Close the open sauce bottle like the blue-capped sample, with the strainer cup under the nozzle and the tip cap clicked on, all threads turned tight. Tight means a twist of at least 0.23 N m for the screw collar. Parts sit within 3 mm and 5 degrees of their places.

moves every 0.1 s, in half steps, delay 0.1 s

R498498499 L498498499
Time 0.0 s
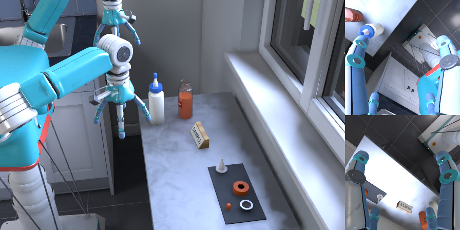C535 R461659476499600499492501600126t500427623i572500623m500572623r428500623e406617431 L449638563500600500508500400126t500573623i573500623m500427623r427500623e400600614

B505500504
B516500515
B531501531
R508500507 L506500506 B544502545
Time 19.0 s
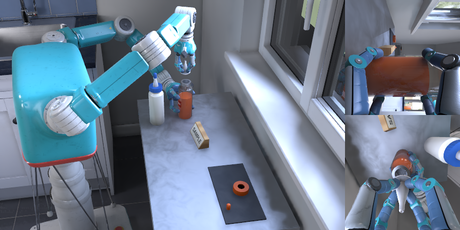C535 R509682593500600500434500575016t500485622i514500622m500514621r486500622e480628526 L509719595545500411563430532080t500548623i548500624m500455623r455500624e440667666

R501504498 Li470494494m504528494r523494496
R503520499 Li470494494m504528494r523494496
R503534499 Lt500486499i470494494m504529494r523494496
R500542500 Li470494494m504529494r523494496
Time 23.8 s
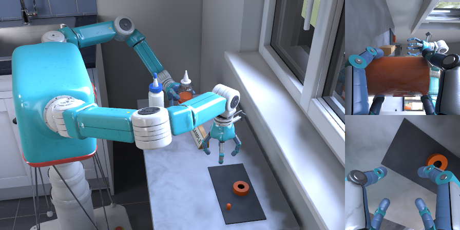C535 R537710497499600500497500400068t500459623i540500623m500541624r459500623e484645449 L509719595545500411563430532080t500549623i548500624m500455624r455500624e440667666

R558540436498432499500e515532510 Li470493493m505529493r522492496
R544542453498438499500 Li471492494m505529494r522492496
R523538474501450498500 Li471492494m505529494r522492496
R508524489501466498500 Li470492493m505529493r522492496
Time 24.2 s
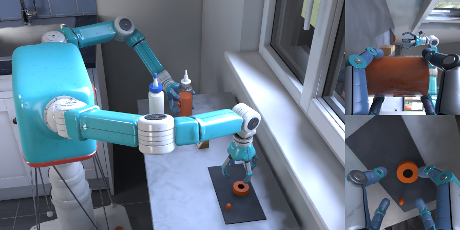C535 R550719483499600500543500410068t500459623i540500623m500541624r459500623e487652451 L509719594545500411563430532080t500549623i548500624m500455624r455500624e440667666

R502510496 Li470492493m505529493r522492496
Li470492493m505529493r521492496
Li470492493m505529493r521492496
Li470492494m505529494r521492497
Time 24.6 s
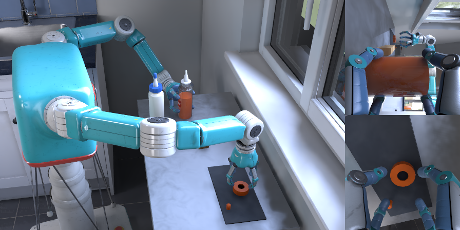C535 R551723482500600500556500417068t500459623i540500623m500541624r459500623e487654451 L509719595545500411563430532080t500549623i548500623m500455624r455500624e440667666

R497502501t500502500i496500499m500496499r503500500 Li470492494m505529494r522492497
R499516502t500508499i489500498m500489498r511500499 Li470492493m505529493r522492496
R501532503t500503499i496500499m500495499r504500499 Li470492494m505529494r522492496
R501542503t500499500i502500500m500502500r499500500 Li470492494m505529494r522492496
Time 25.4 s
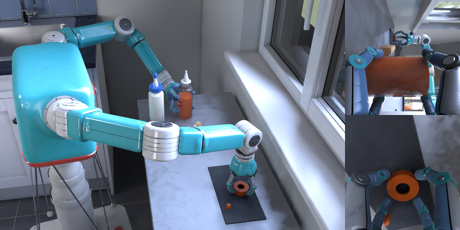C535 R552733483500600500556500417053t500467623i533500623m500534623r467500623e489658453 L509719594545500411563430532080t500549623i548500624m500455624r454500624e440667666

Rt500501500i499500500m500499500r501500500 Li470492493m505529493r521492496
Rt500510497i487500496m500487496r513500496 Lt501488499i470492494m505529494r521492496
Rt500518493i476500490m500475490r524500490 Li470492494m505529494r521492497
R498488499t500522490i471500486m500469486r530500486 Lt501488499i470492494m505529494r521492497
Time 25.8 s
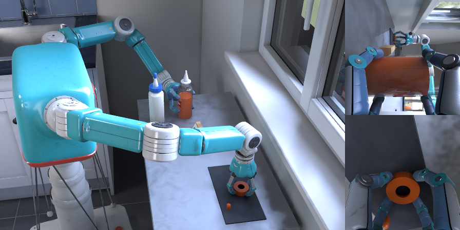C535 R552734483500600500556500417048t500470623i531500623m500531623r470500623e489659453 L509719595545500411563430532080t500549623i548500624m500455624r454500624e440667666

R497474501t500520491i473500488m500472487r527500487 Li470492494m505529494r521492497
R494452511500494500500i474500489m500473488r526500488 Li470492494m505529494r521492496
R487434527500484500500t500518492i475500489m500474489r525500489 Lt501488499i470492494m505529494r521492496
R478428547500474500500 Lt501488499i470492494m505529494r521492497
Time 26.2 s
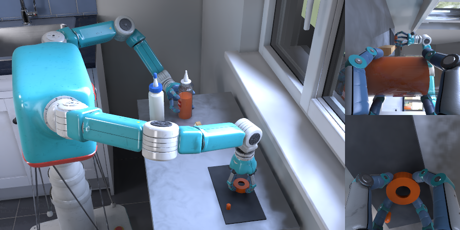C535 R551730483500600500556500417045t500472623i529500622m500530623r471500622e488657452 L509719594545500411563430532080t500549623i548500624m500455624r454500624e440667666

R470430568500464500500i476500490 Lt501488499i471492494m505529494r521492497
R467434580500456500500e503466520 Lt501488499i470492494m505529494r521492497
R466438582500454500500 Lt501488499i470492494m505529494r521492497
R466438582500456500500 Lt501488499i470492494m505529494r521491497
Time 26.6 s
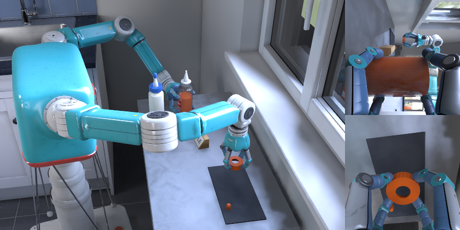C535 R546715497500600500576500435045t500472623i530500622m500530623r471500622e488650454 L509719594545500411563430532080t500549623i548500624m500455624r454500624e440667666

R465440581500456500500 L498498499t501488499i470492494m505529494r521491497
R466438582500456500500 Lt501488499i471492494m505529494r521491496
R466438582500456500500 Lt501488499i471492494m505528494r521491496
R465438581500456500500 Lt501488499i471492494m505528494r521491496
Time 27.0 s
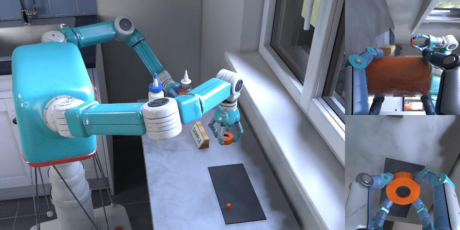C535 R539702514500600500593500463045t500472623i530500622m500530623r471500622e490645461 L509719594545500411563430532080t500549623i548500624m500455624r454500624e440667666

R465438581500456500500 Lt501488499i470492494m505528494r521491497
R466438582500456500500e506470556 Lt501488499i470492494m505529494r521491497
R466438582500456500500 Lt501488499i471492494m505529494r521491497
R465438581500456500500 Lt501488499i471492494m505528494r521491496
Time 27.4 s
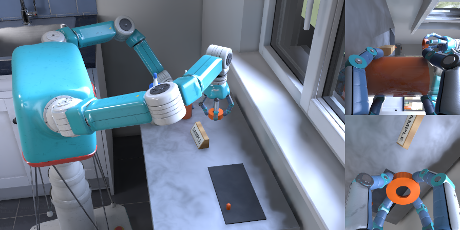C535 R532689532500600500600500495045t500472623i530500622m500530623r471500622e492639472 L509720594545500411563429532080t500549623i548500624m500455624r454500624e440667666

R466438582501456498500 Lt501488499i471492494m505528494r521491496
R465442584501456498500 Lt501488499i471492494m505528494r521491497
R464448585500456500500 Lt501488499i471492494m505529494r521491497
R463458589500456500500 Lt501488499i471492494m506529494r521491497
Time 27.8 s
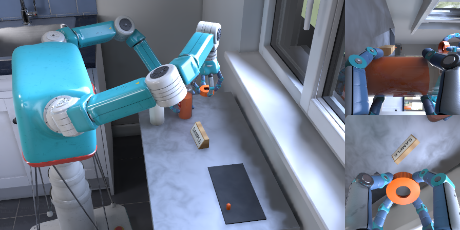C535 R525677550500600500596500528045t500472623i530500622m500530623r471500622e492634486 L509719594545500411563429532080t500549623i548500624m500455624r454500624e440667666

R461470592500456500500 Lt501488499i471492494m506528494r521491497
R460484597500456500500 Lt501488499i471492494m506528494r521491496
R460498597500456500500 Lt501488499i471491494m506528494r521491496
R462508593501456498500e479504584 Lt501488499i470491494m506528494r521491497
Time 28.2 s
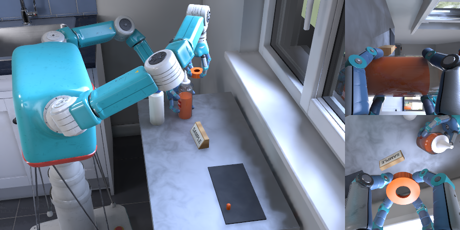C535 R518671570500600500582500558045t500472623i530500622m500530623r471500622e491633505 L509719594545500411563429532080t500549623i548500624m500455624r454500624e440667666

R463518587501456498500 Lt501488499i471491494m506528494r521491497
R469520572500460500500 Lt501488499i471491494m506528494r521491496
R478516552500468500500 Lt501488499i471491494m506528494r521491496
R486508529501480498500 Lt501488499i471491494m506528494r521491497
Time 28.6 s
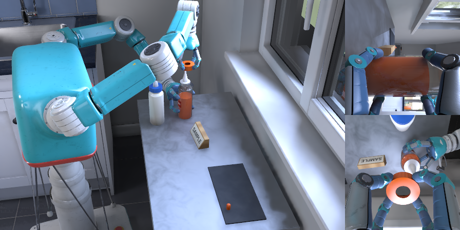C535 R510674589500600500559500581045t500472623i530500622m500530623r471500622e486635522 L509720595545500411563429532080t500549623i548500624m500455624r454500624e440668666

R494502511 Lt501488499i471491494m506528494r521491497
R499498502502498501500 Lt501488499i471491494m506529494r521491497
Lt501488499i471491494m506528494r521491497
R498496499500500500500 Lt501488499i471491494m506528494r521491497
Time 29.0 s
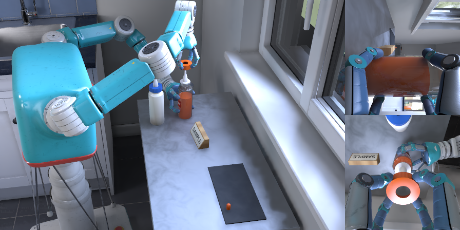C535 R509676593500600500551500586045t500472623i530500622m500530623r471500622e485636526 L509719594545500411563429532080t500549623i548500624m500455624r454500624e440668666

R496506498 Lt501488499i471491494m506528494r521491496
R496524498 Lt501488499i471491494m506528494r521491497
R498546499 Lt501488499i471491494m506529494r521491497
R498560499 Lt501488499i470491494m506528494r521491497
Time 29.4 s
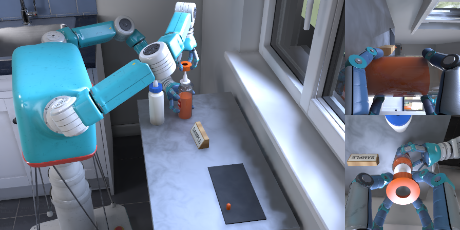C535 R509678593500600500551500586045t500472623i530500622m500530623r471500622e486637525 L509719594545500411563429532080t500549623i548500624m500455624r454500624e440668666

R498562499 Lt501488499i471491494m506528494r520491497
R498548499 Lt501488499i471491494m506528494r520491496
R497532501 Lt501488499i471491494m506528494r521491496
R497522501 Lt501488499i471491494m506528494r520491497
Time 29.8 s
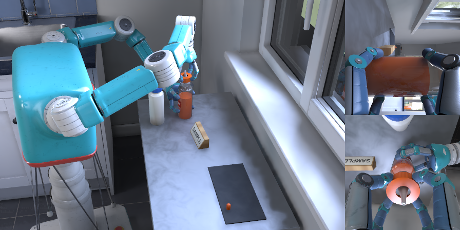C535 R509691592500600500551500586045t500472623i530500622m500530623r471500622e489643523 L509720594545500411563430532080t500549623i548500624m500455624r454500624e440668666

R498512499 Lt501488499i471491494m506528494r520491497
R498508499 Lt501489499i470491494m506528494r520491497
Rt500519492i474500489m501473488 Lt501489499i469491493m506528494r520491497
Lt501488499i470491494m506528494r520491497
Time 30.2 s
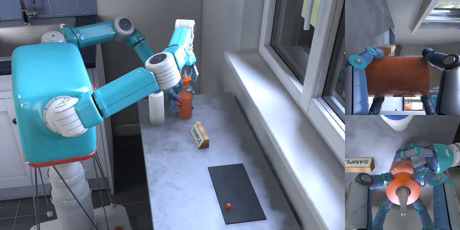C535 R508693593500600501551499586045t500472623i530500622m500530622r471500622e489644523 L509719594545500411563430532080t500549623i548500624m500455624r454500624e440668666

Lt501488499i470491493m506528494r520491496
R501506498499508502500 Lt501489499i470491493m506528494r520491496
R503506499499524502500 Lt501489499i470491493m506528494r520491496
R503506499499552502500 Lt501489499i471491494m506528494r520491497
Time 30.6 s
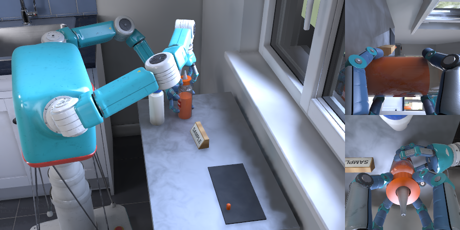C535 R508693593500600500553499585045t500472623i530500622m500530622r471500622e489644523 L509719594545500411563430532080t500549623i548500623m500455624r454500623e440668666

R500506500499584502500 Lt501489499i471491494m506528494r520491497
R498500499500604500500 Lt501489499i473491495m506529494r520491497
R498500499500610500500e496484500 Lt501489499i473491495m506529494r520491497
R499500497500610500500 Lt501489499i472491495m506529494r520490497
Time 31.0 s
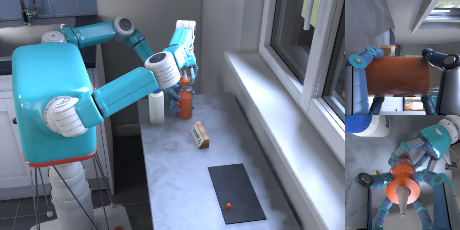C535 R509694593500600500589500545045t500472623i530500622m500530622r471500622e489644523 L509720594545500411563429532080t500548623i548500623m500455624r454500623e440668666

R499500497500612500500 Lt501489499i471491494m506529494r520490497
R498500499500610500500 Lt501489499i471491494m506529494r520490497
R500498500500610500500 Lt501489499i472491494m506529494r520490497
R500498500500610500500 Lt501489499i472491494m506528494r520490497
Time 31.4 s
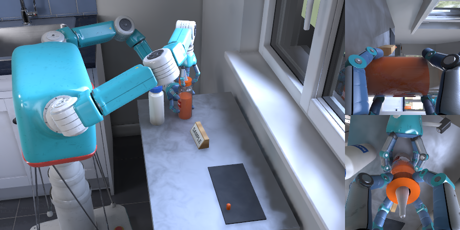C535 R509694593500600500594500466045t500472623i530500622m500530622r471500622e488641523 L509720594545500411563429532080t500549623i548500623m500455624r454500623e440667666

R499498497500612500500 Lt501489499i471491494m506528494r520490497
R499498497500612500500 Lt501489499i471491494m506528494r520490497
R498498499500610500500e491482504 Lt501489499i471491494m506529494r520490497
R498498499499610502500 Lt501489499i471491494m506529494r520490497
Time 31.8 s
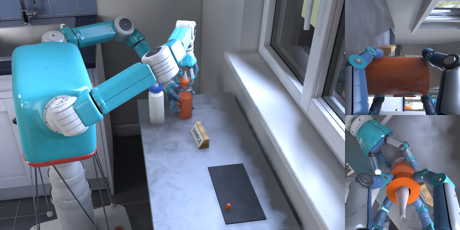C535 R509694593500600501540500408045t500472623i530500622m500530622r471500622e487639523 L509720594545501411563429532080t500549623i548500623m500455624r454500623e440667666

R498498499499610502500 L499496502498500499500t501489499i471491494m506528494r520490497
R498498499500610500500 Lt501489499i472491494m506528494r520490497
R496498498500610500500 Lt501489499i471491494m506529494r520490497
R496498498500610500500 Lt501489499i470491494m506529494r520490497
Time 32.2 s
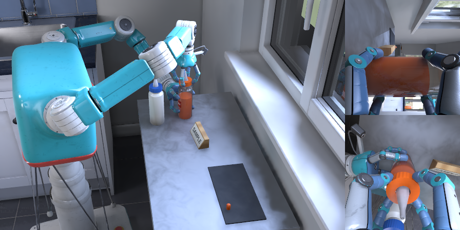C535 R509695593500600500462500408045t500472623i530500622m500530622r471500622e485635524 L509720594545500411563429532080t500549623i548500623m500455624r454500623e440667666

R496498498499610502500 Lt501489499i471490494m506529493r520490497
R496498498501610503500e488482505 Lt501489499i471490494m506529494r520490497
R498496499502610501500 Lt501489499i472490494m506529494r520490497
R496496500500610500500 Lt501490499i471490494m506529494r521490497
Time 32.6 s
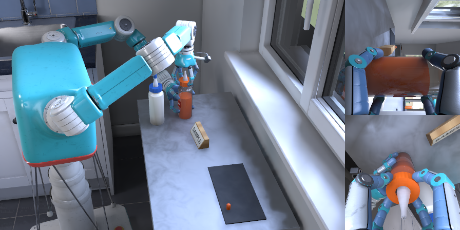C535 R509695593500600500407500464045t500472623i529500622m500530622r471500622e483632525 L509720594545500411563429531079t500548623i548500623m500455624r454500623e440667666

R496496500499612502500 Lt501490499i471490494m506529493r520490497
R497496501502610501500 Lt501490499i472490494m506529493r520490497
R497496501502610501500 Lt501490499i472490494m506529493r520490496
R496496500502610501500 Lt501490499i472490494m506529494r520490497
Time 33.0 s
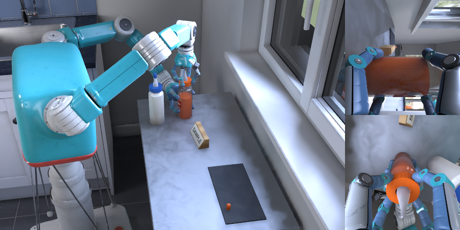C535 R509695593500600500410500543045t500472623i529500622m500530622r471500623e480629527 L509720595545500411563429531080t500548623i548500623m500455624r454500623e440668666

R496496500502610501500 Lt501490499i472490494m506529493r520490496
R496496498500602500500t500510497i487500496m501485496r514500496 Lt501490499i472490494m506530493r520490497
R498496499500590500500t500499500i499500500m500499500r501500500 Lt501490499i472490494m506529493r520490497
R498496499502562501500t500498500i501500500m500501500r499500500e486488508 L498496499t501490499i472490494m506529493r520490497
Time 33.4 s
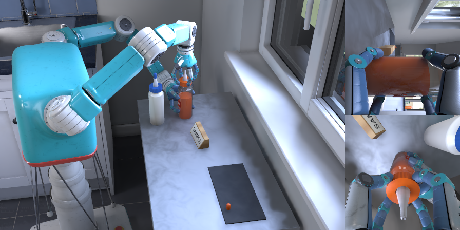C535 R509695592500600500467500595045t500472623i529500622m500530623r471500623e477626529 L509720595545500411563429532079t500548623i548500623m500455624r454500623e440668666

R498496499502530501500t500497500i502500500m500502500r498500500 Li471490494m506528494r520490497
Rt500497500i503500500m500503500r497500500 Li471490494m506528494r520490497
Rt500494500i506500500m500505499r495500499 Li471490494m506528494r520490497
Rr494500499 Lt501490500i471490494m506528494r520490497
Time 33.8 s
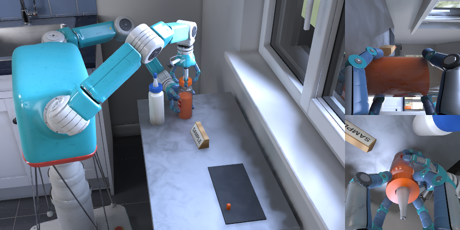C535 R509695593500600500496500600052t500468623i532500623m500533623r467500623e475624530 L509720595545500411563429532080t500549623i548500623m500455624r454500623e440668666

Rt500496500m500503500r496500500 Lt501490500i471490494m506527494r520490497
R498496499500498500500 Lt501490499i471490494m506528494r520490497
R498498499500480500500 Lt501489499i471490494m506528494r520490497
R498498499500456500500 Lt501489499i471490494m506528494r520490497
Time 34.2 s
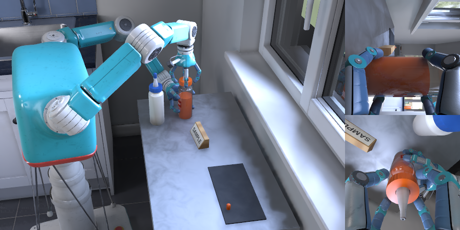C535 R509695592500600500495500600061t500463623i537500623m500537623r462500623e475624530 L509720595545500411563429532080t500549623i548500623m500455624r454500623e440668666

R498498499500430500500 Lt501490499i471490494m506528494r520490497
R498496499499408497500 Lt501490499i471490494m506527494r520490497
R498496499499396497500 Lt501490499i471490494m506527494r520490497
R498496499501392498500 Lt501490500i471490494m506528494r520490497
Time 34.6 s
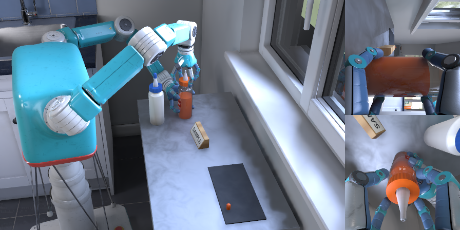C535 R509695592500600500450500586062t500463623i537500623m500538623r462500623e478626528 L509720594545500411563429532080t500549623i548500623m500455624r454500623e440668666

R498498499500392500500 Lt501490500i471490494m506528494r519490497
R498498499498392499500 Lt501490499i471490494m506527494r519490497
R497498501499392497500 Lt501489499i471490494m507528494r519490497
R498496499501392498500 Lt501489499i471490494m507528494r519490497
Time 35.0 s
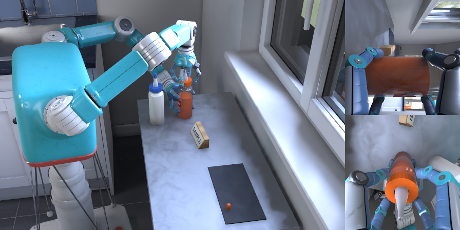C535 R509695593500600500403500524062t500463623i537500623m500538623r462500623e481630527 L509720594545500411563429532080t500549623i548500623m500455624r454500623e440668666

R498496499500392500500 Lt501490499i471490493m507527494r519490497
R498498499500392500500 Lt501490499i471490493m507527494r519490497
R498498499501392498500 Lt501490499i471490494m507527494r519490497
R497498496501392498500e507508495 Lt501490499i472490494m507527494r519490497
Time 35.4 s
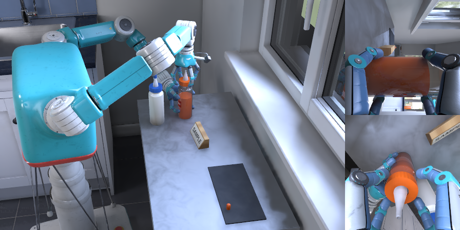C535 R509695593500600500415500447062t500463623i537500623m500538623r462500623e484633525 L509720594545500411563429532080t500549623i548500623m500455624r454500623e440668666

R496496498499392497500 Lt501490499i472490494m507527494r519490497
R497496501498392499500 Lt501490499i472490494m507527494r519490497
R500498500500392500500 Li472490494m507527494r519490497
R498498499500392500500 Lt501490500i471490494m507528494r519490497
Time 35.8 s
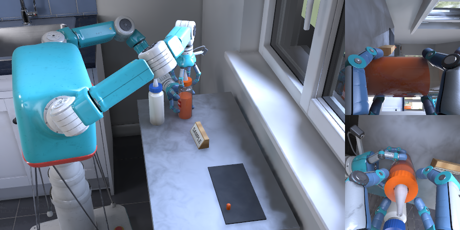C535 R509695592500600500478500402062t500463623i537500623m500538623r462500623e485636524 L509720595545500411563429532080t500549623i548500623m500455624r454500623e440668666

R496496498501392498500 Lt501490500i471490494m507527494r519490497
R497496501501392498500 Li472490494m507527494r519490497
R498498499501392498500 Lt501489499i472490494m507528494r519490497
R498498499498392499500 Lt501489499i472490494m507528494r519490497
